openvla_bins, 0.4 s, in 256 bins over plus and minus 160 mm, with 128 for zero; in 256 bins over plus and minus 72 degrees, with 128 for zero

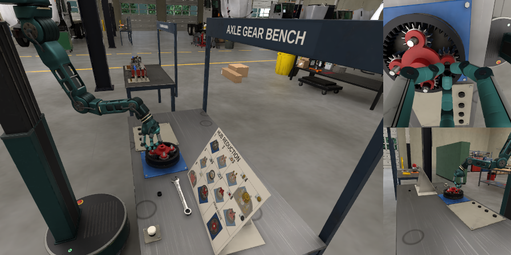R -210 102 1055, -2 87 49, -96 -16 24, 13, tips 0 -14 151, 13 7 151, -13 8 151. Base. Camera 708, 2 -87 -49

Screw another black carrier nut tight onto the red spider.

128 132 131 128 128 128 0 128 128 128 128 128 128 128 128 128 128 128 128
